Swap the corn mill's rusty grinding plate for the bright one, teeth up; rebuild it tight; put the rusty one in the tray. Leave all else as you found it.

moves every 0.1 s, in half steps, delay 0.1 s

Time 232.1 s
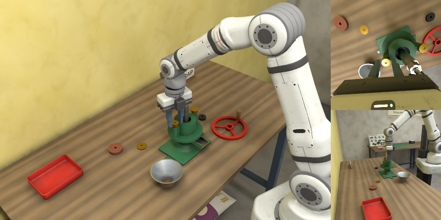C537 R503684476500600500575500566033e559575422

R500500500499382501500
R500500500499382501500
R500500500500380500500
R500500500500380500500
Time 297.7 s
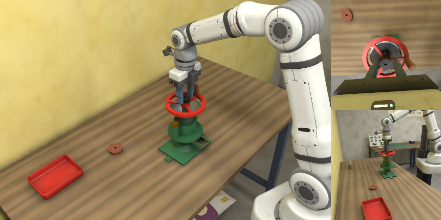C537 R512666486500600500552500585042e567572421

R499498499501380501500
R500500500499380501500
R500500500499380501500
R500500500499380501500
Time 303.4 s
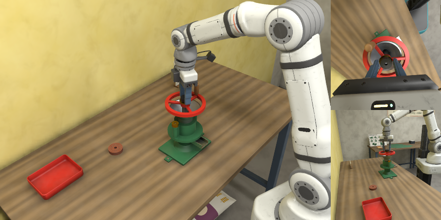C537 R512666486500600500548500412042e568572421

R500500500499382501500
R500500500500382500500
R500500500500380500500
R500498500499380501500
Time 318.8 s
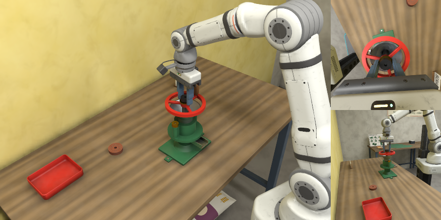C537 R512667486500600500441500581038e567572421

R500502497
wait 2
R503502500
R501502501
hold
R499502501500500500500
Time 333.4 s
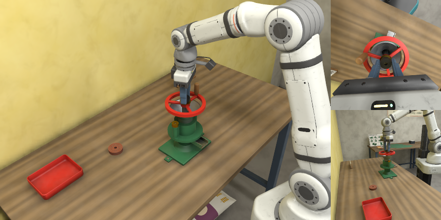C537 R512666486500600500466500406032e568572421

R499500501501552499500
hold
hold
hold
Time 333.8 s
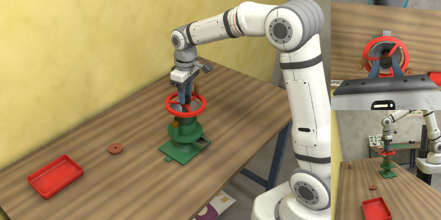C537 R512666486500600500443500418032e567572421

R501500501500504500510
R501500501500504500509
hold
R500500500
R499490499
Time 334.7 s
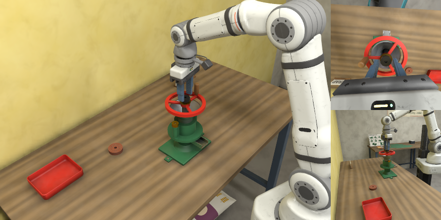C537 R512661486500600500443500418041e568572419

R432500496497472497500
R414522494496446493510
R407536493496418487500
R405544494497396486507
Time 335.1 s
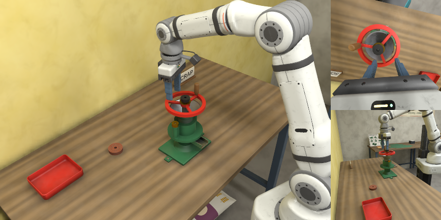C537 R497661485504600499467500406054e556578425

R410546495499386484500
R414548497502384484507
R414552500507384485500
R414556500510382487505
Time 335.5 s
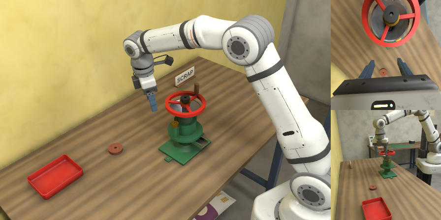C537 R479671484515599507544500410068e540587427

R415558501512382489500
R416562503514382492500
R416566503517382495500
R419572500517390497500
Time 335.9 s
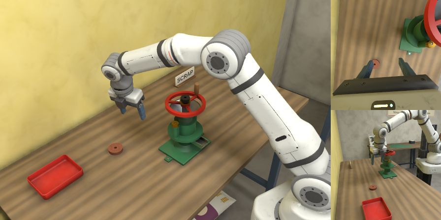C537 R462683484508596527596500472073e531594425

R424578499516402502500
R436580497511422503500
R453574498507448504500
R473560498503472503500
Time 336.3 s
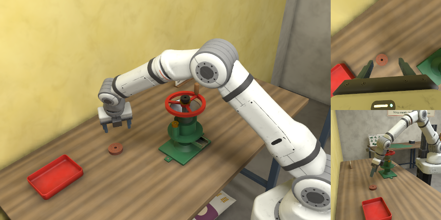C537 R447699484488593536594499534073e525600426

R489544500500488503500
R497524500
R501510501
hold
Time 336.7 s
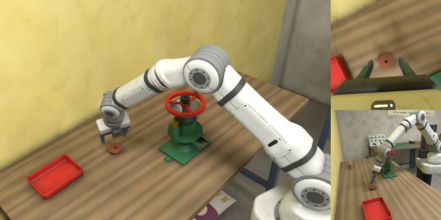C537 R444707484484592535591500542073e523602427

hold
hold
R500514500
R500530500
R500548500
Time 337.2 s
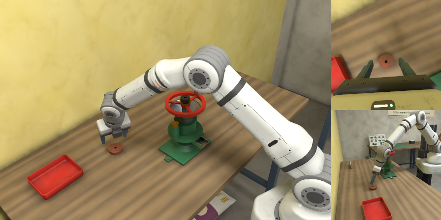C537 R444709484484592535591500542073e522604428

R500552500
R501546499
R501532499
R501516499
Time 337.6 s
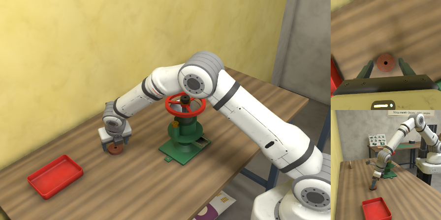C537 R444718484484592535591500542073e519608429

hold
hold
R500500500500500500460
R500500500500500500460
R500500500500500500460
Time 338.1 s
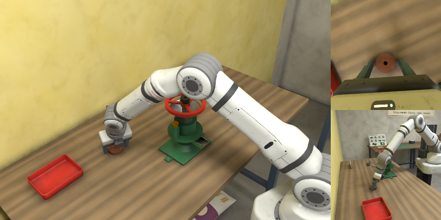C537 R444720483484592535591500542073e519609429

R500498500500500500460
R500498500500500500460
R500498500500500500490
R500498500500500500490
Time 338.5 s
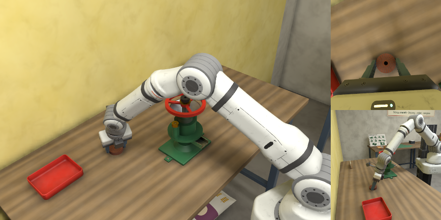C537 R444720483484592535591500542055e519609429

R500498500500500500490
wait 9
R500482500
R499466499
R490450493
R479446484501496499500
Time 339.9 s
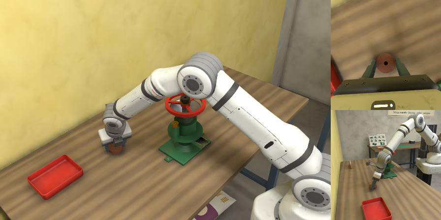C537 R444715483484592535591500542055e520606428

R453446468501492499500
R427448451501486501500
R408456436500478500500
R397464430500472500500
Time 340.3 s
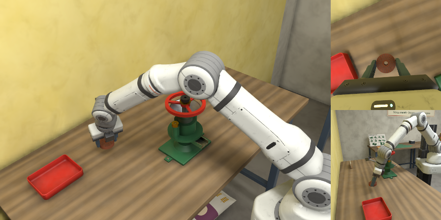C537 R433705476481592534588500548055e517606422

R394472427500470500500
R392478426500470503500
R395486429500472503500
R402496433499476501500
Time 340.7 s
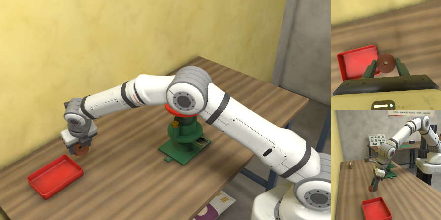C537 R412700461475592530576500565055e509616416

R418508443500482500500
R436516456500490500500
R460520472
R480520485500498503500
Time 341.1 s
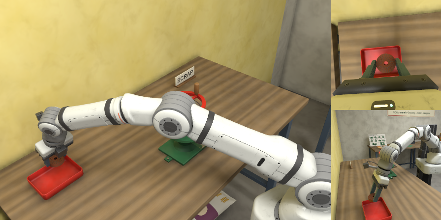C537 R396702450472592526568500573055e501632413

R493510496
hold
hold
hold
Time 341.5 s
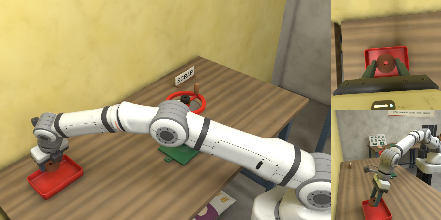C537 R394704449471592526568500573055e500633412

R504512496
R507526493
R507540493
R506542494
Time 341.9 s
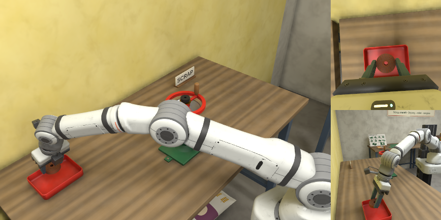C537 R395708448471592526568500573055e500633412

R504546496
R501542499
R500532500
R501520501
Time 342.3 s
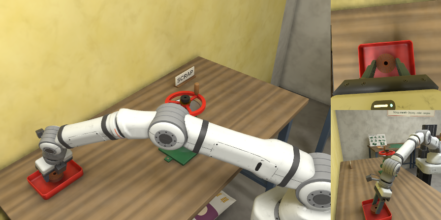C537 R396717447471592526568500573055e499636412

R501508499
hold
hold
R500502500
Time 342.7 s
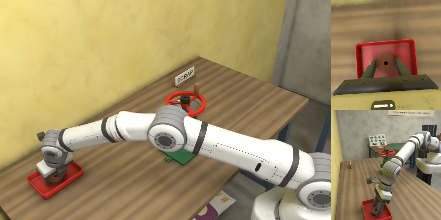C537 R396718447471592527568500573055e499636412

R500500500499500499513
hold
hold
hold
R501496501
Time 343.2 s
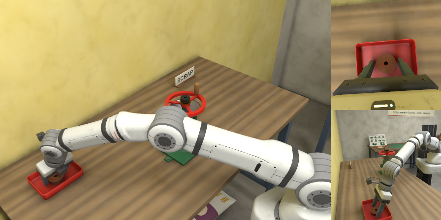C537 R395718447471592526568500573068e499637412

R500484500
R501466499500500500512
R506440497
R511418497500500500540
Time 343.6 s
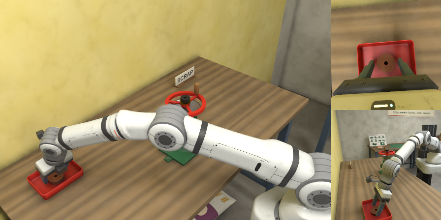C537 R396714447471592526568500573071e500633412

R524400493500500500533
R540394489500500500525
R546404487
R541422488
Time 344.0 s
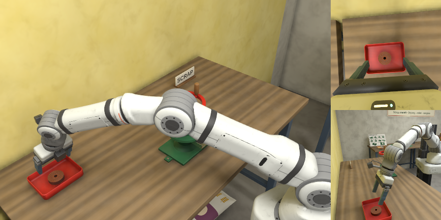C537 R402694446471592526568500574107e507615410

R530448491
R521466493
R513482496
hold
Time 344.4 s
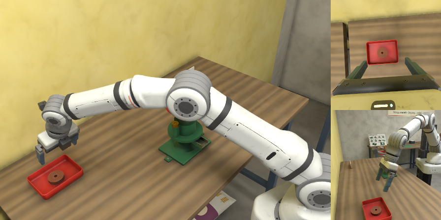C537 R407684444471592526568500574110e512607409

hold
hold
hold
hold
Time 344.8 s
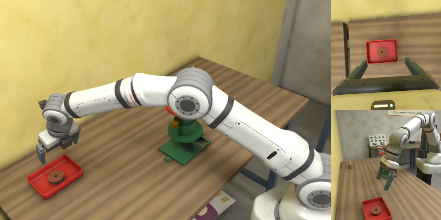C537 R408684444471592526568500574110e512607409

hold
hold
hold
hold
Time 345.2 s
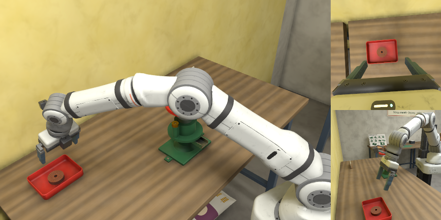C537 R408684444471592526568500574110e512607409

hold
hold
hold
hold
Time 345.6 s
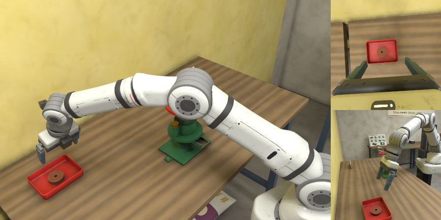C537 R408684444471592526568500574110e512607409

done
